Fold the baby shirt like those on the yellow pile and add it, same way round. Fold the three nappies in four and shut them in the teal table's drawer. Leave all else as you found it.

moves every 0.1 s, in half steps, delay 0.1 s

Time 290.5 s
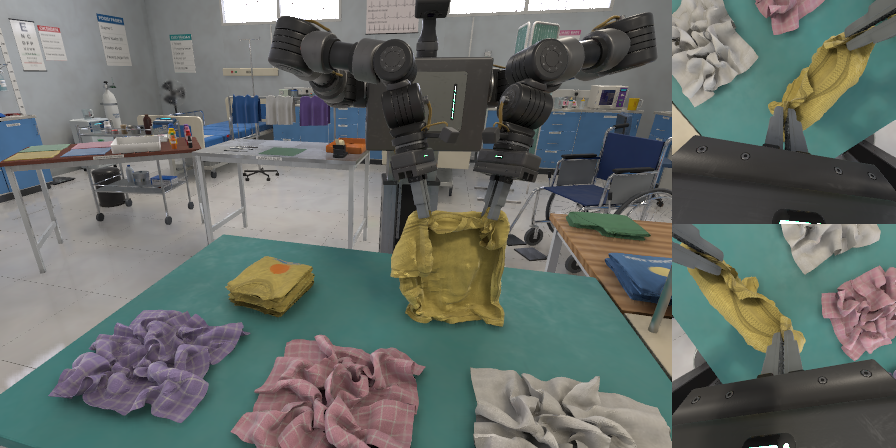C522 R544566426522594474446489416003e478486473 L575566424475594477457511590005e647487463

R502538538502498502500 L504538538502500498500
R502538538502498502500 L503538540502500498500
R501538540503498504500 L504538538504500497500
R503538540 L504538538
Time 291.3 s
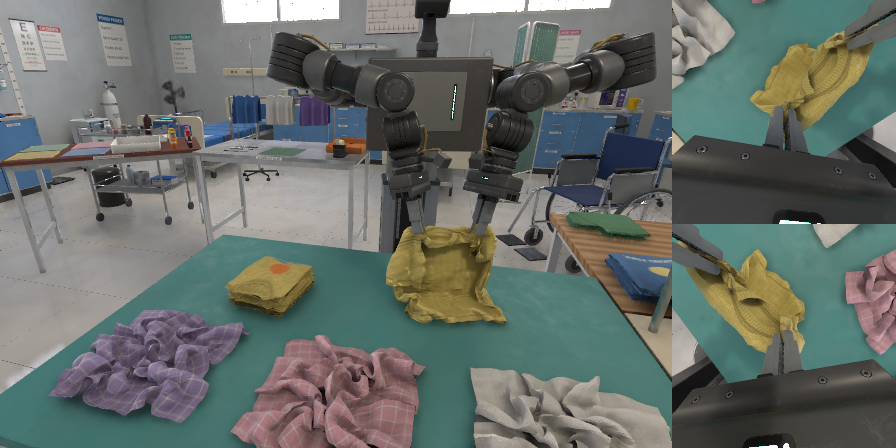C522 R545581440520595477447490416003e476494472 L576581438477595479458509590005e649495461

R500538538 L504538538e502518498
R502538538502498500500e502518498 L504538538
R502538538504498499500e504518497 L502538538502500500500
R503538540e504520497 L503540540504500499500
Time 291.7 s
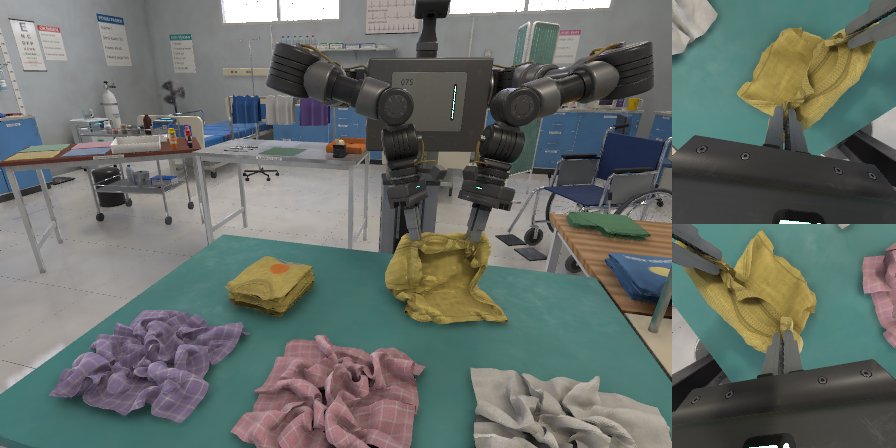C522 R545588446519596478447492416003e476499471 L576588445478596481458508590005e648499461

R503540540504500501500e503530495 L503540540504500499500
R503540540504498501500e505534495 L503540540504500499500
R503540540e505534495 L503540540504500499500
R501542542504498499500e502530498 L505542542504500499500
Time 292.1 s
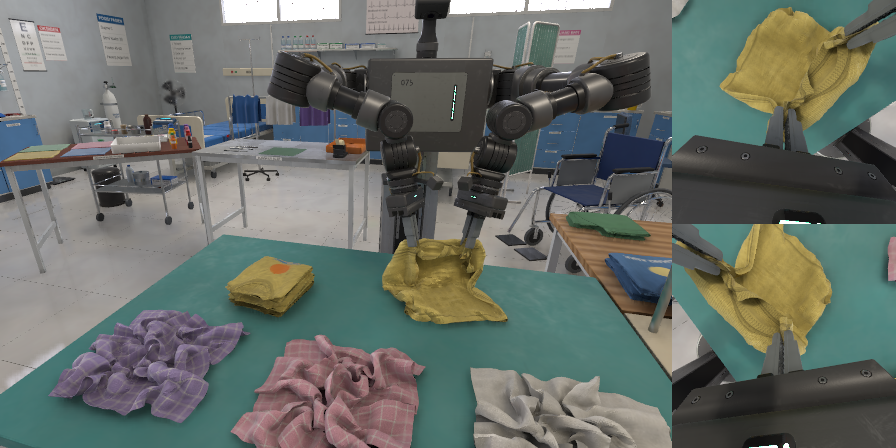C522 R546595454519596481447494415003e477503471 L577595452478596483458506591005e648505460

R501540542504500499500e505530495 L503540542504500499500
R501540540504500499500 L503538540504500499500
R502536538504500499500 L502536538
R502536536 L504536536502500500500
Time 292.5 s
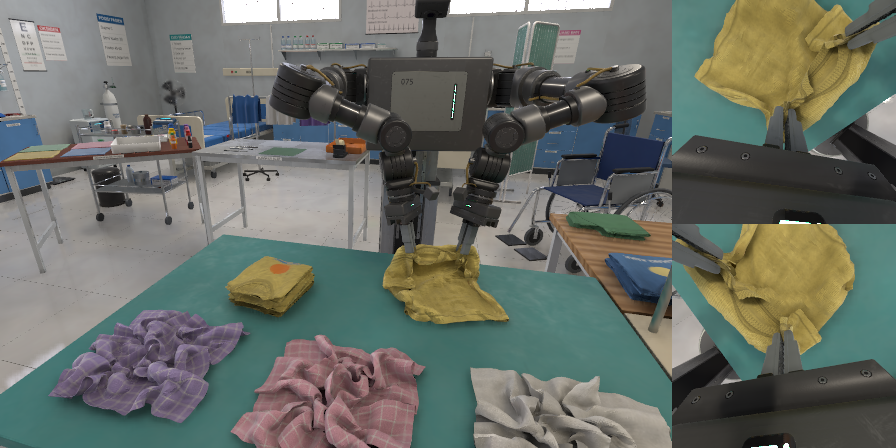C522 R546603462520597483447496415003e477509470 L577603460478597486458504591005e647511460

R502534536 L504534536502500500500
R502532534502498502500 L504532534
R501528532 L503528532502500500500
R501526530 L503528528
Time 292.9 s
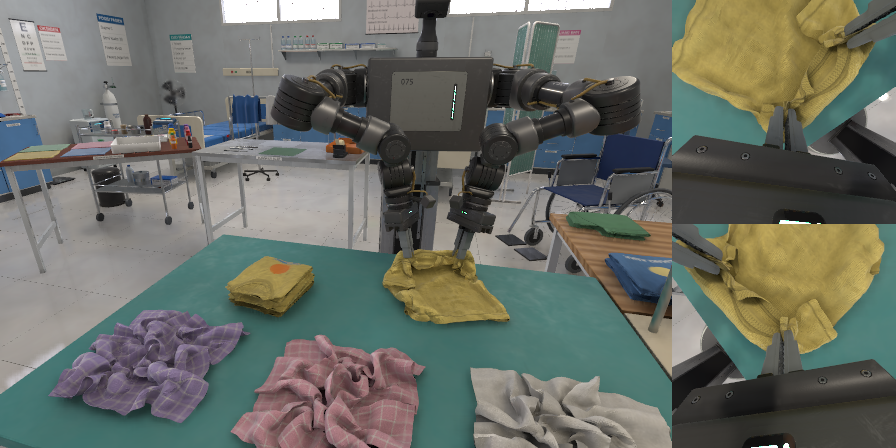C522 R547610468520597484447497415003e478515470 L578610466478597487458503591005e646517460

R501526528 L503526528
R501526528 L503528530
R501526528 L503524528
R502524526 L502524526
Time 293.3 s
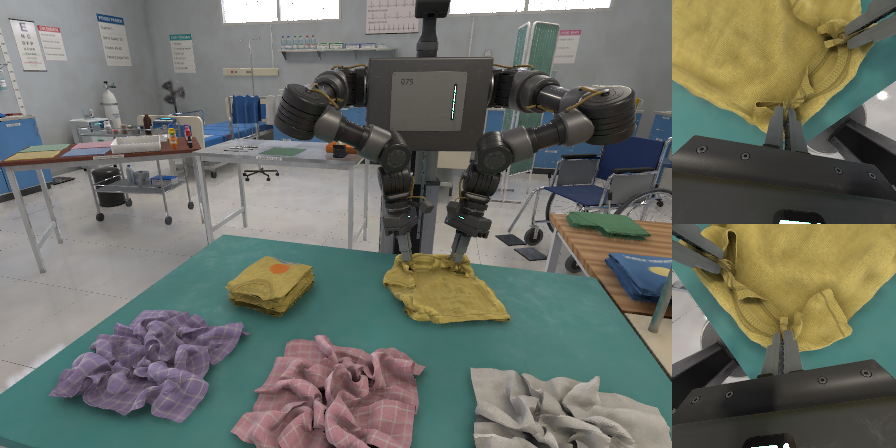C522 R547615473520597485448498415003e480520470 L578615472478597488459502591005e645522460

R502520522 L502520522
R501516518 L501516518
R500510512 L502512512
R499506508 L501506506
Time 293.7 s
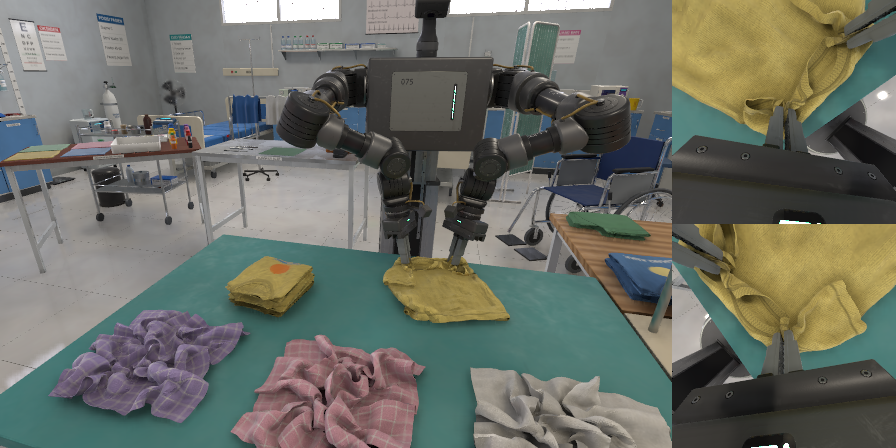C522 R547619478520597485447497415003e481524471 L578619476478597488459502591005e644526461

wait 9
R500500500
hold
hold
R498500502 L500500502
R499498504498500500500 L503500504498500500500
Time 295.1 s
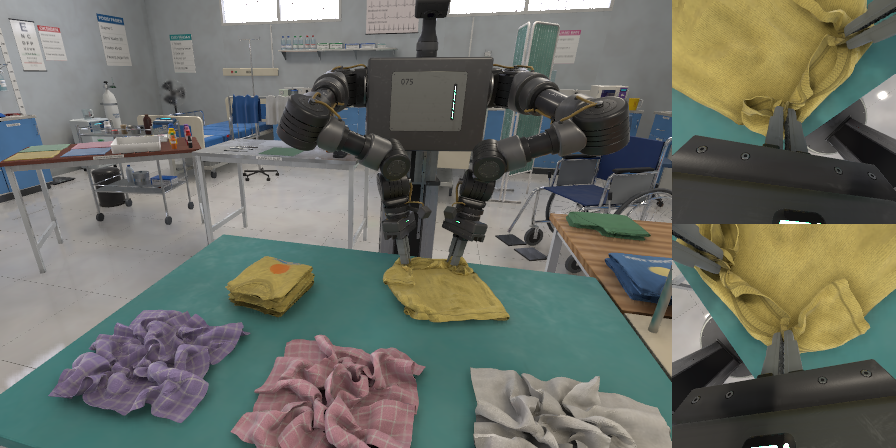C522 R547619479520597485448498415003e481525471 L578619477478597488459502591005e644527461

R499498506 L503498506496500499500
R499496506496500501500e508494497 L503498508e489494498
R497496509496500501500e508494497 L503498508496500499500e488494498
R497496509494500501510e508494497 L503498508496498501510e491496497
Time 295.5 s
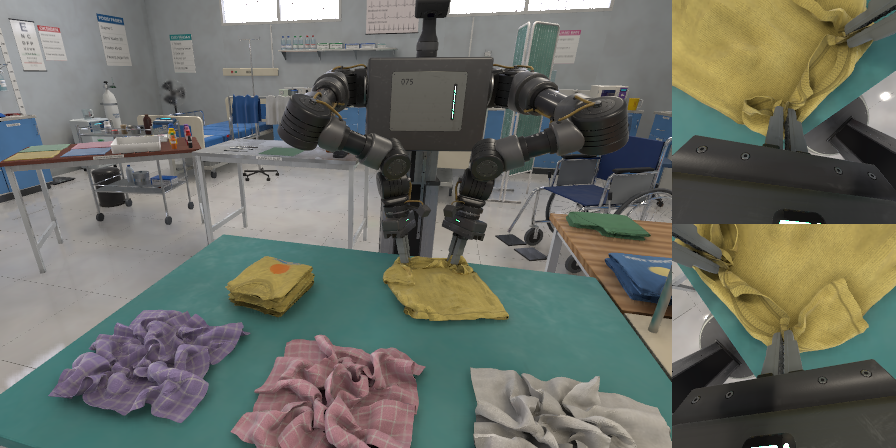C522 R547619480520597483447496415003e481525471 L578619478478597486459504591005e643526461

R497498509496500501506e504500497 L503498508496498501505
R497498507496500501523e506500499 L503498506496498501521
R497498507496500501500e506500499 L505498505496500499500
R499498506496500501527e506500497 L503498508496500501521
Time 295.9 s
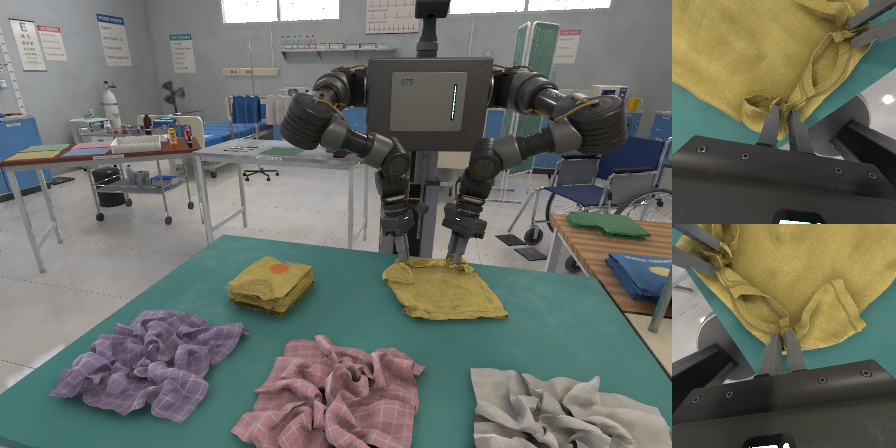C522 R547619481519596480447493415008e482525470 L579619479478596483458506590017e642526460

R499498506496500501500e506500497 L503498508496500501500
R497498509498500500512e506502501 L503498508
R498494511e504494497 L503492508
R496488511 L504486510500500500503
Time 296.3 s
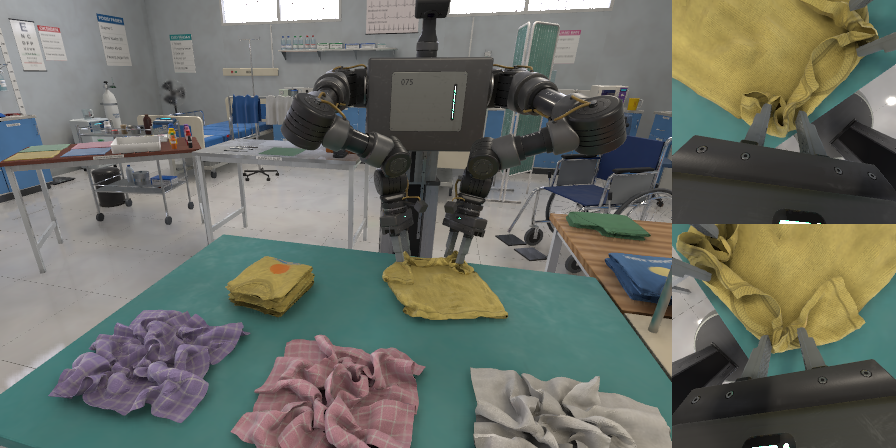C522 R546618482519596478447492416037e484525470 L580618480478596481458508590036e641526460

R496478513 L504478513
R496470515502500500500 L504472513502500500500
R496464513 L506466513504500499500
R494464511504500499503 L508464511
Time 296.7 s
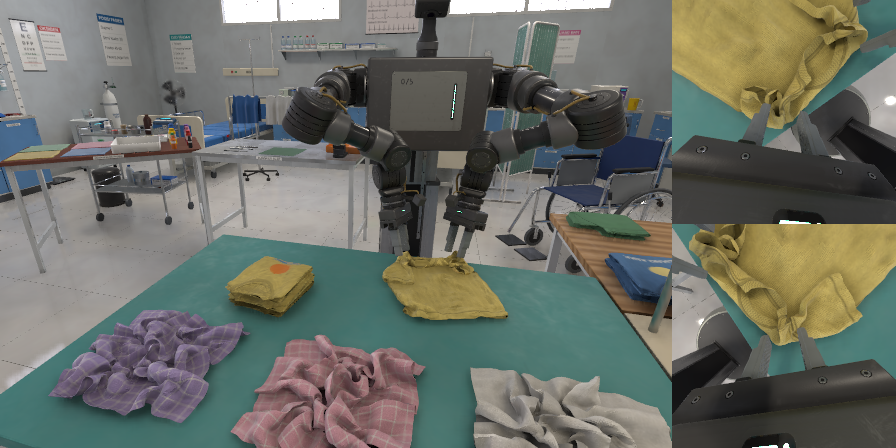C522 R546614485519596479447492416037e484522469 L581614483478596482458508590039e640523460

R493466509504500499500 L510466509504500499500
R493470507 L509470507
R488474502504498501500 L512474500504500499500
R483478495506500501500 L517478495506500497500
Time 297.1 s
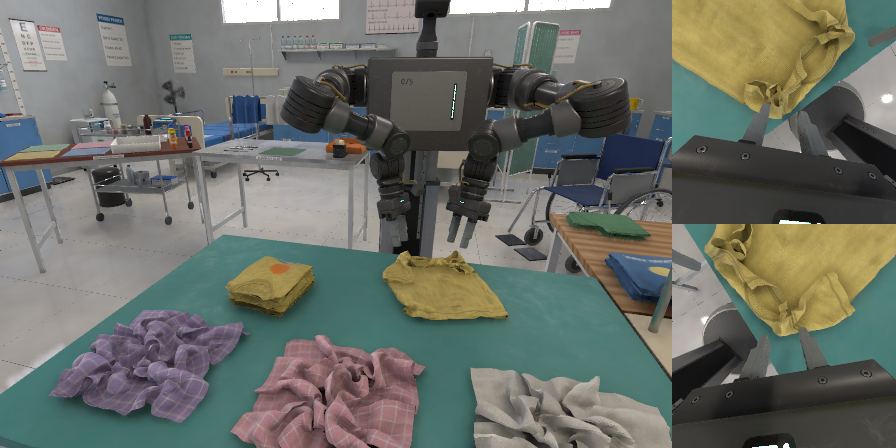C522 R544608486520596481447494415040e484516469 L582608484478596484458506591039e641517459

R473480486507500503500 L524480486506500497500
R465482481507500503500 L532482483508500497500
R456482477507500503500 L541482477507500495500
R451482472509502505497 L548482474509498494500
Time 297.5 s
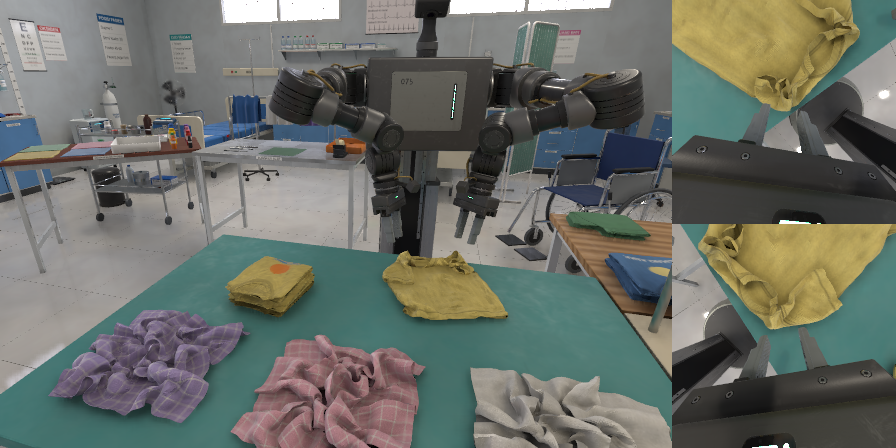C522 R539604484518597485447497415040e477511470 L587604482480597488458503591039e647513460

R446484468509502505500 L552482469507498495500
R444484465509502507500 L553482467509498494500
R444484465509502507500e445472525 L553484467509500492500
R444484465509502507500e455470524 L553486467509498492497e549472516
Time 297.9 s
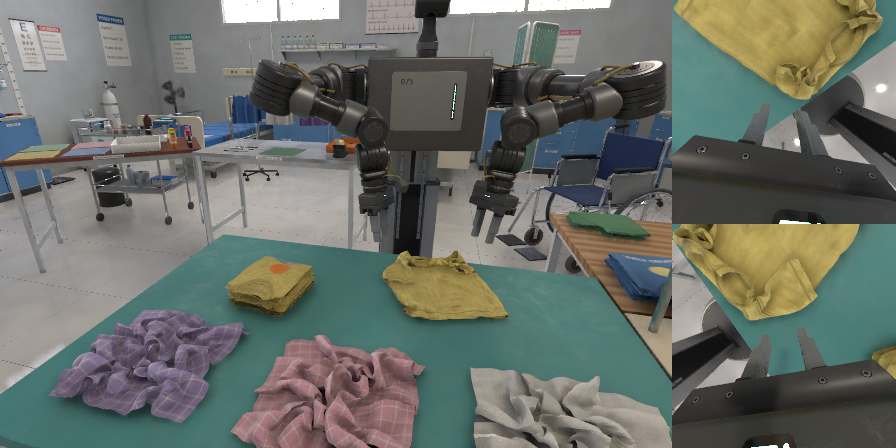C522 R529601478515598490446500416037e465507475 L597601476484598493457499590039e659508462

R444486465509502507500e461474521 L553488467507498493497
R446486466509500507500e463480520 L551486467507498493500
R450494470507500505500e474484516 L546492472507500493500
R459494472507500505500e476490514 L541494475505500493500
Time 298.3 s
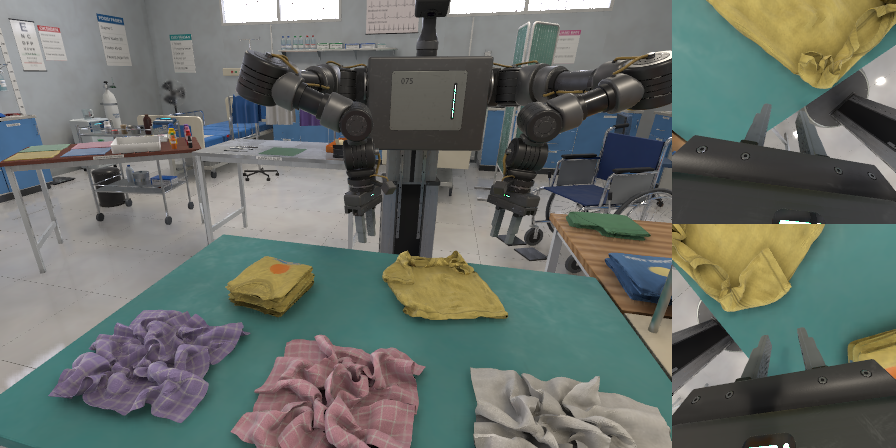C522 R519599471511599496446503416037e458502479 L606599470488599498456497590036e668503466

R468492475505502503500e484488511 L531492479503500495500
R475496484505502503500 L524498484504498497500
R484496490 L513498492
L505498495
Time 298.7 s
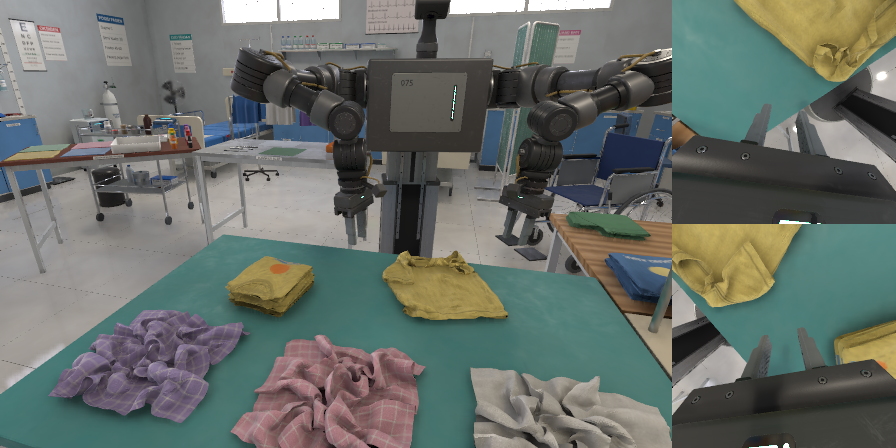C522 R513597467509600500445505417037e454500481 L612598466491600500456495590036e673502468

hold
L500500500
hold
R506502499500502500497 L496500503500498500500
R517506495500508502497 L487502504500494502500
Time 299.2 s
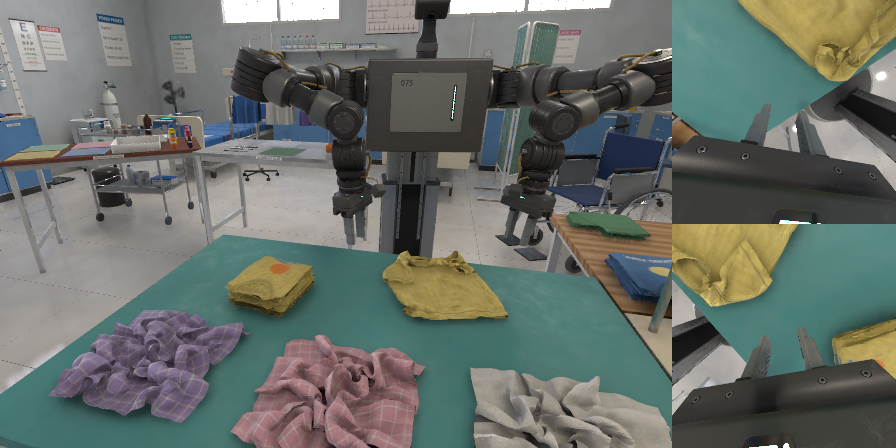C522 R512597467509600500445505417037e454500481 L612598466491600501455495589036e673502468

R529510491500516502500 L475504508501490504500
R539512488501522504500 L467508509503486506500
R546514486503526504500 L461510510503482508500
R552514485503528504500 L457510511504480510500
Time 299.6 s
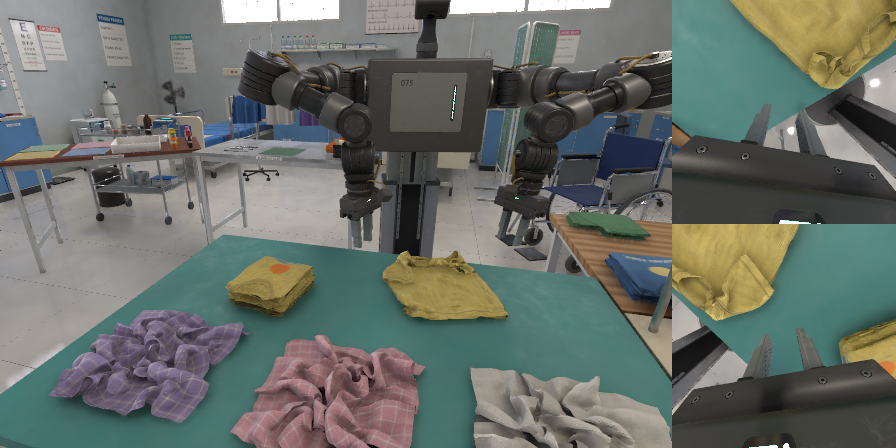C522 R518599465507600499436504423034e459502478 L608599467488599501450493586036e671503467

R556516485503530504500 L453510512504478510500
R558518482501532504500 L452512514504478510500
R560520482501532504500 L450514514504476510500
R560522482501532504500e573516476 L448514515506478511500e476524488
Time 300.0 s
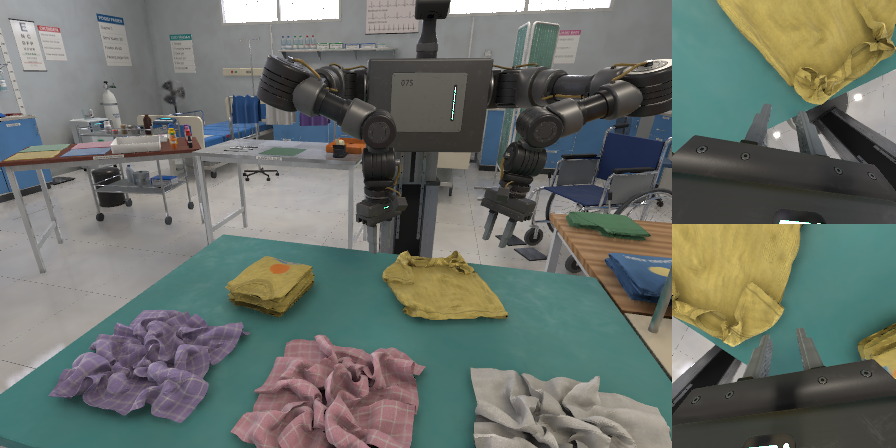C522 R528602462504600500422503437034e470505473 L599601469482598501439488578036e668507465

R558522484501530504497 L450516514506478511500e476522492
R554522485501528504500 L453516512506480509500
R549524488501526504497 L458518513503482508500
R543522489501522504500 L461516510503486508500
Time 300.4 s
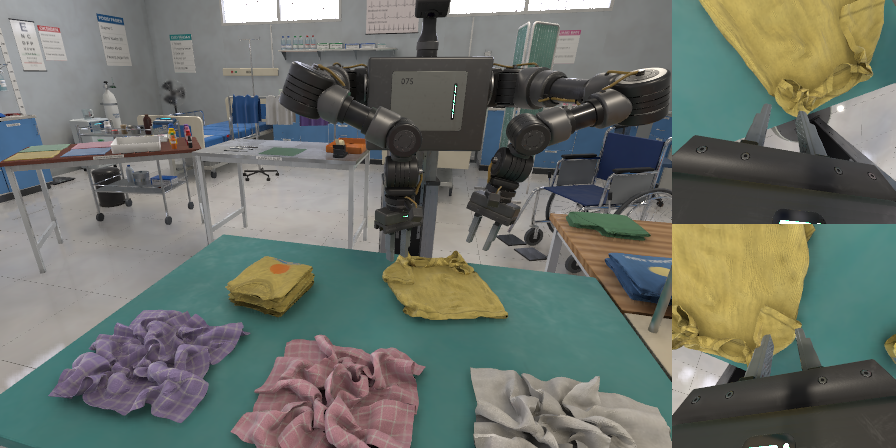C522 R539607459502600500412501453031e483508469 L590604472476597502429481568036e663512464

R533520491500518502500 L467518509503488506500
R525520494500512500500 L475516506503492504500
R515520495498506500500 L479518506
R508520499 L483518505500498502500
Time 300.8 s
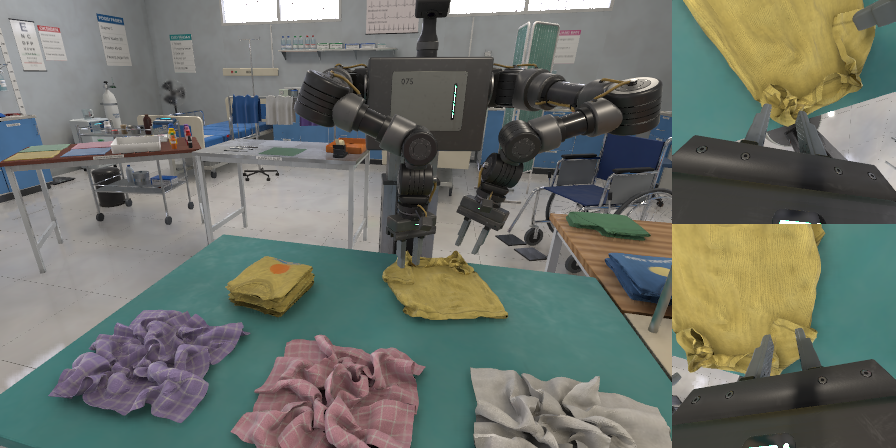C522 R545611458500600500407500463031e491512467 L584607473473596502425478563036e659516463

R504520499 L487522504
R504522499500500500500 L490524502
R504524501 L492528501
R502524502 L492528501
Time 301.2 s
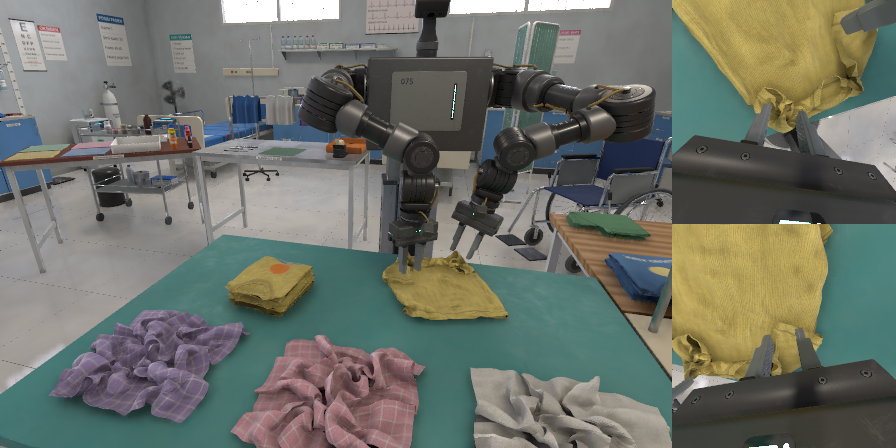C522 R546615457500600500407500463031e494515467 L582611474472596502425477562036e657520462

R502522502 L492530503
R502520500 L492528501
R502520500 L494526503
R502518500 L496522501
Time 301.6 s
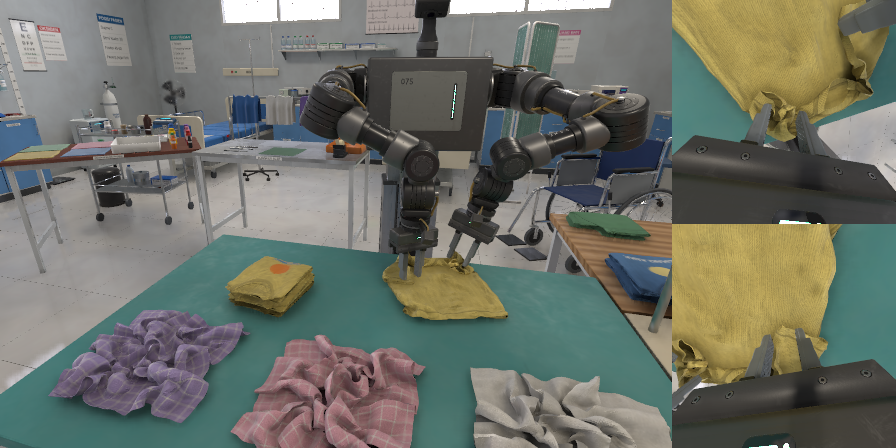C522 R546619458500600500407500463031e495519468 L580617474472596502425477562036e655525463

R502514500 L498520500
R500510502 L498516500e496504499
R500508502 L498510500e494502499
hold
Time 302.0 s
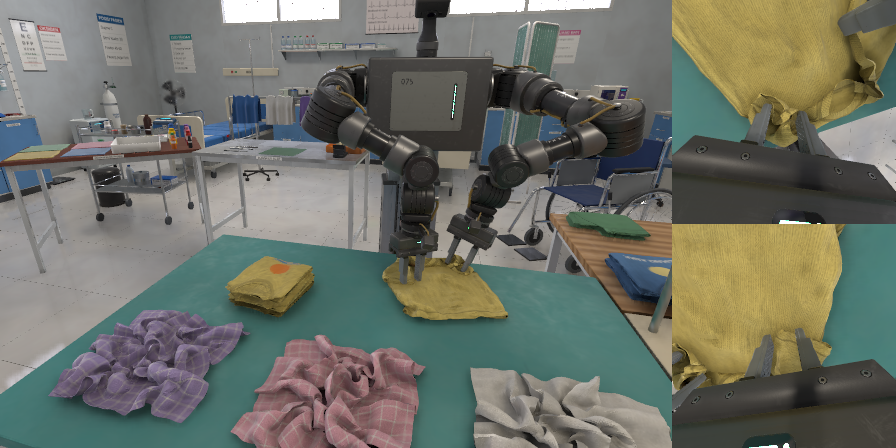C522 R547621458500600500407500463031e495521468 L580620474472596502425477562036e654528463

hold
hold
R500500500500500500497 L500500500500500500496
R500500500500500500490 L502500498500500500490
L501502496
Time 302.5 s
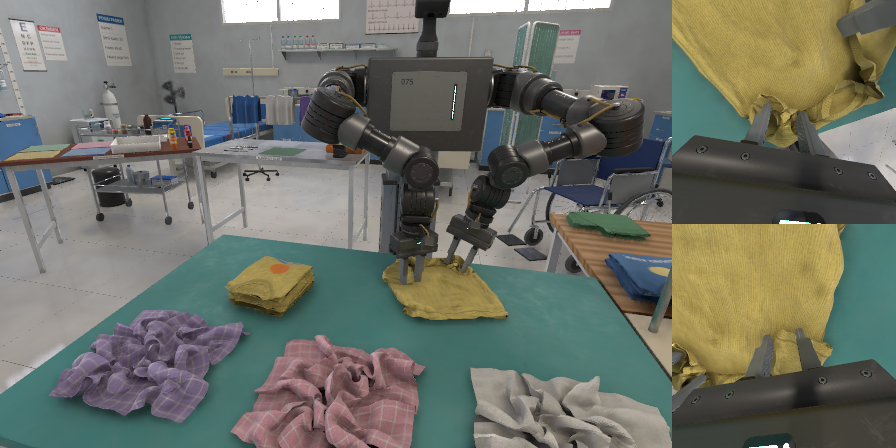C522 R547622458500600500407500463028e495522468 L580621474472596502425477562036e654528463

L501502496
hold
L500500498
R500500500500500500494 L500500498500500500493
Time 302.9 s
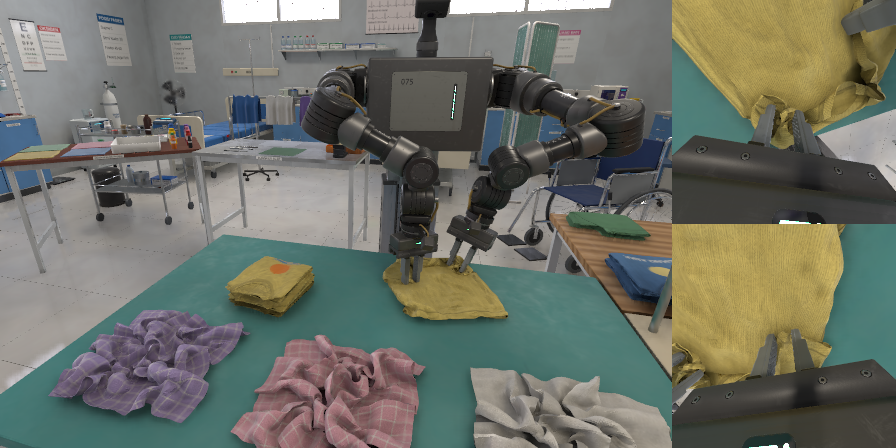C522 R547622458500600500407500463021e495522468 L580621474472596502425477562026e654528463

hold
hold
hold
R500500500500500500494 L500500500500500500492
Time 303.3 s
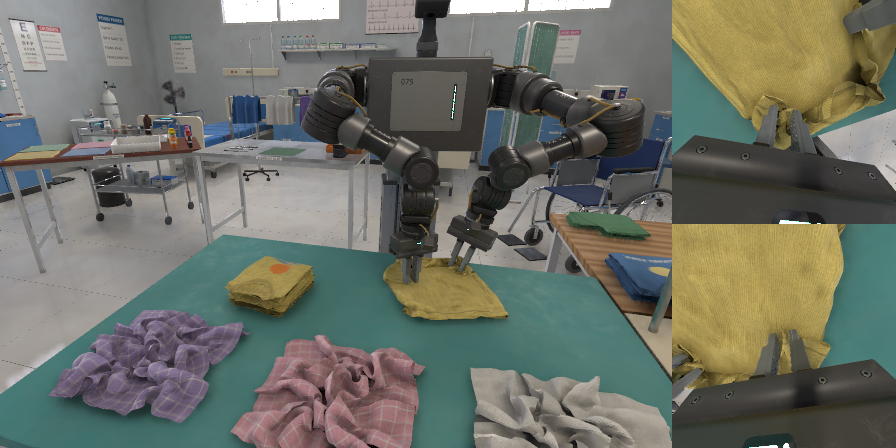C522 R547622458500600500407500463015e495522468 L580621473472596502425477562019e654528463

hold
hold
hold
R500500502500500500497 L500500500500500500495
hold
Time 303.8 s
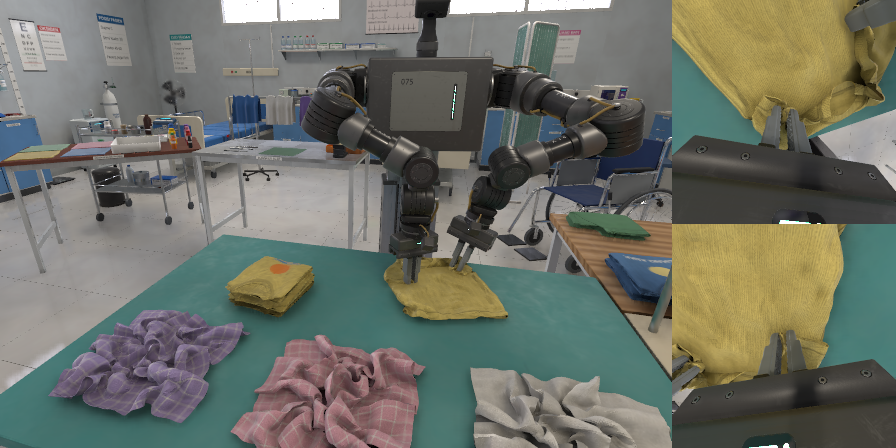C522 R547622457500600500407500463004e495522468 L580621473472596502425477562005e654528463

hold
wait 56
R498494500 L502496500
R496488501 L504490497500502498500
R494480501 L506482497499504496500
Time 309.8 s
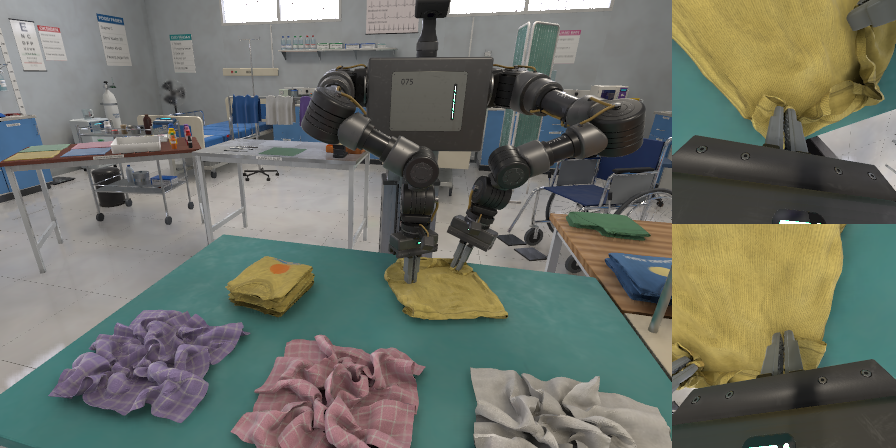C522 R546621458500600500407500463004e495522468 L580620473472596502425477562005e654528463

R492476503500498500500e493476497 L506478499497504496500
R490474504500496500500 L506476501497504494500
R488472504500496500500 L510476498497506494500
R488470504500496500500 L510474498499506494500
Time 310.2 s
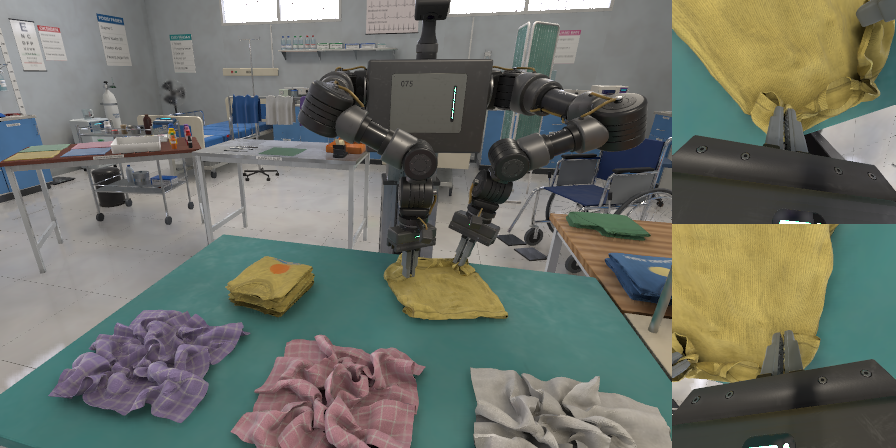C522 R545617458500600500408500462004e494518467 L581617473475597501426480564005e654525462

R487472506500496500500 L512476498499506496500
R487476508500496500500 L510478498499506496500
R487480508500496500500 L512482498499508496500
R487484508502494500500 L512486500499508494500
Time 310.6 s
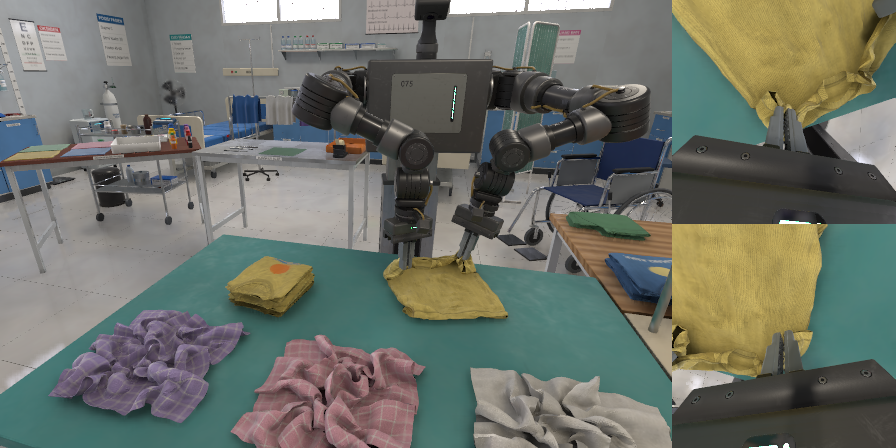C522 R543612459500600500409500460004e490514468 L583612472478598501428483568005e654520461

R484486511502494500500 L514488502497508496500
R482488515500494498500 L516488501497506496500
R479490520499494496500 L520488501497506496500
R479490522499492496500 L521490503499508496500e506478501
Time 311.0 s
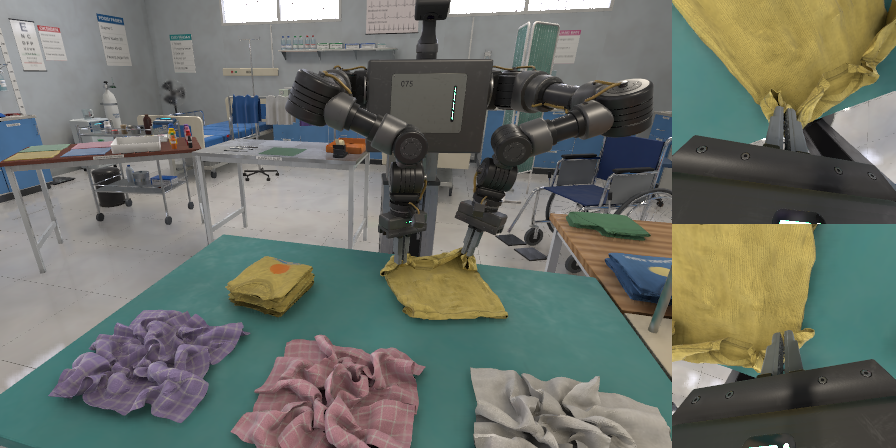C522 R540610462501600500410501456004e487512468 L586610473481598501431486571005e654517461

R476490524499490496500 L523490502499508496500e512482502
R476490526499490494500 L523490502499508496500e512482502
R474492529499490494500 L525492504497508496500
R476492528499490494500 L523492504498510498500
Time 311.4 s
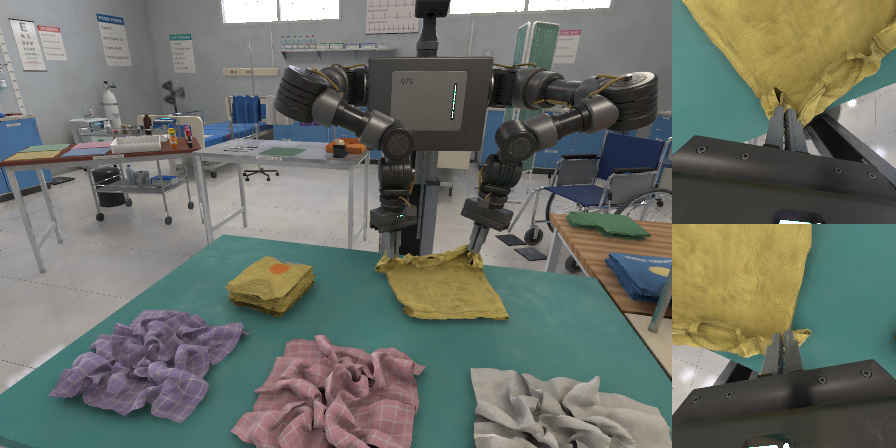C522 R535608466504600500413503451004e480510470 L590608473483599501434488575005e656514462

R476492526499488494500 L523492504498508498500
R476494524501490496500 L525494502499508496500
R477494522499490496500 L523496502499508496500
R479498522500490498500 L520496501499508496500
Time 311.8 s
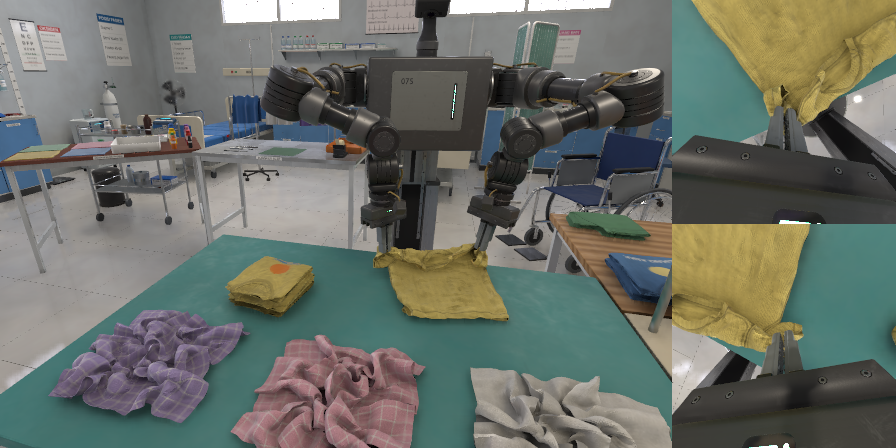C522 R531607471507600500417506445004e472510472 L595607474485599501438490578005e659512462

R481498517500490498500 L520498501500506498500
R484500513500490498500 L520500499500506498500
R484502511500490500500 L520502499499506496500
R483504509500490500500 L518504497497506496500
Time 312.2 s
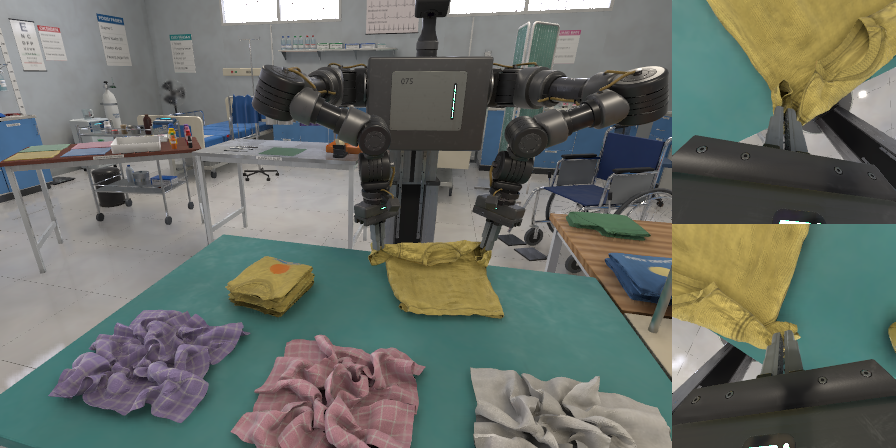C522 R527606474509600499421507440004e467510474 L598607474486599501442491581005e662511463

R483506509500488500500 L518504497497506496500
R483508509498488500500 L518508497499506496500
R485508509498488500500 L518508497499506496500
R485508509498490500500 L517510495499504496500
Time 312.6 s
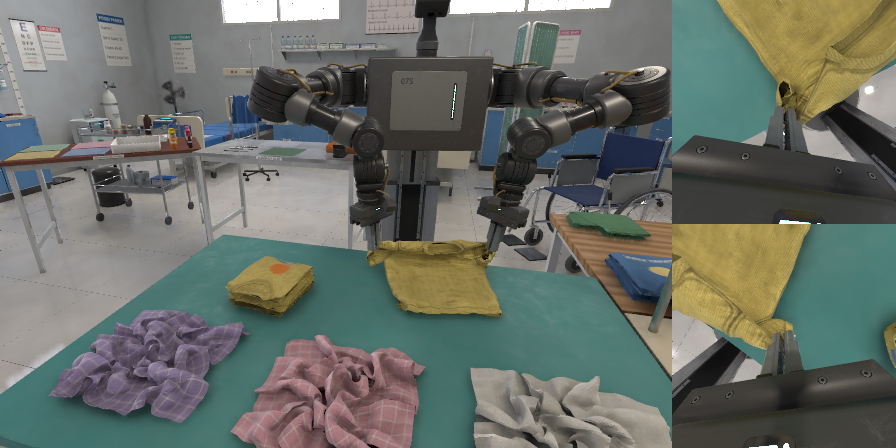C522 R524608476509600499425506434004e464510475 L602608473489599501445493583005e663511464

R487508506500490500500 L517508495500504498500
R487508506500492502500 L515508495500504498500
R488508504500492502500 L512508496500504498500
R492506503498494500500 L510506496500504498500
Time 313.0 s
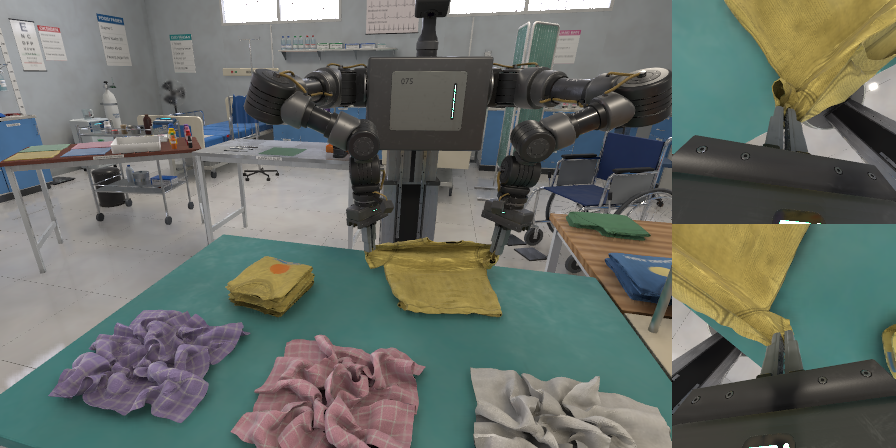C522 R522609477509600500429506430004e462512476 L605609472490600501447494584005e665512464

R494506501500494500500 L508506497
L504502499500502498500
hold
hold
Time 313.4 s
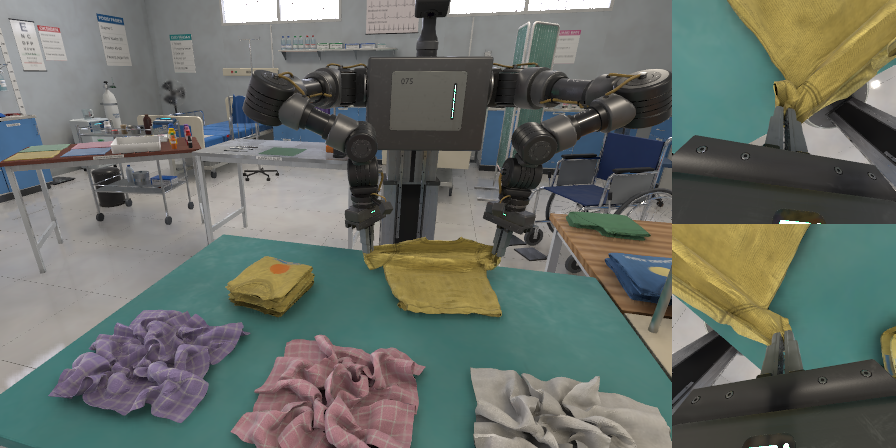C522 R521610477509600500432506427004e461512477 L606610472491600501448495585005e666513465

hold
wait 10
R500502502496502501500 L500502502496498501500
R501504504492502501500 L501504504492496499500
R501508506488502502500e509502494 L501508506488496500500
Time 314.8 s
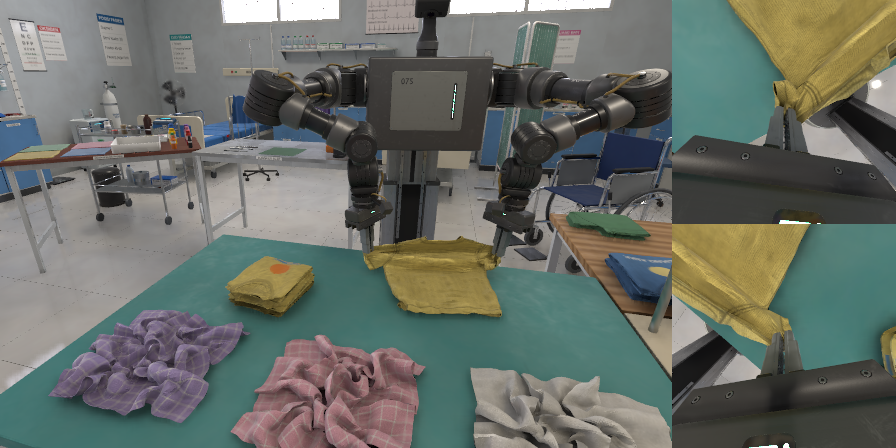C522 R521610477509600499431506428004e461513477 L606610472491600500448495585005e665513464

R501508506486502500500 L501510506486496500500e491508497
R501510506484504501500 L501512506484494501500e491510495
R501510506482504501500 L501512506482492501500e485510494
R501514506482504501500 L499514506482492501500
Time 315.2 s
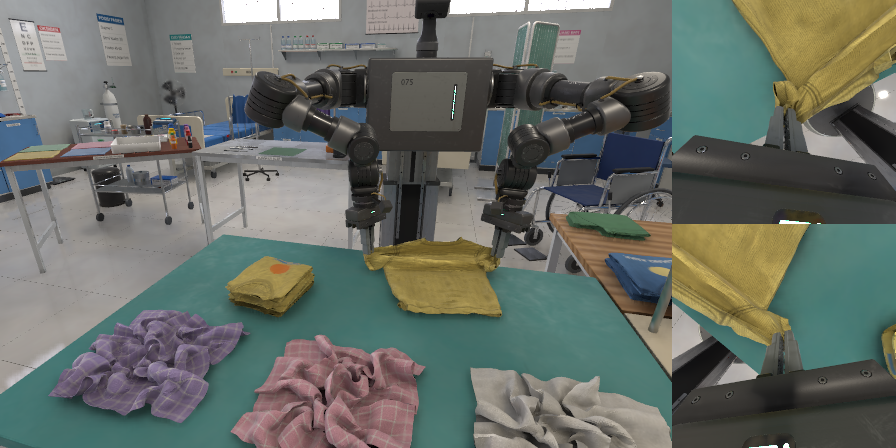C522 R521612478508599491430499429004e462514476 L606612473491599491445502583005e664514464

R501514506482504501500 L501514506484492503500
R503514506484506501500 L499514504484492503500
R503514506484506501500 L501514504486492502500
R503514504488504500500 L499512504488494502500
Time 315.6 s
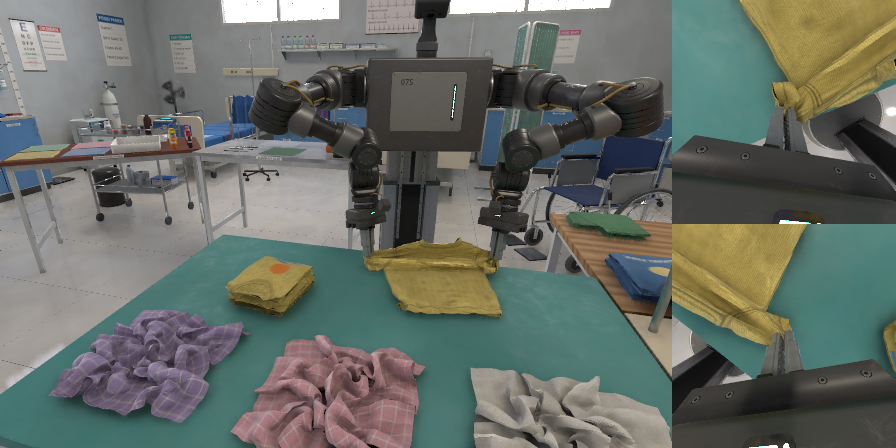C522 R522614479507598479428491432004e465517475 L605615474490598480440510580005e661518463

R502514502490504500500 L499512504490494502500
R500514500 L498512502492494501500
R500514500494504501500 L500514500494494501500
R500514498 L500516498496494503500
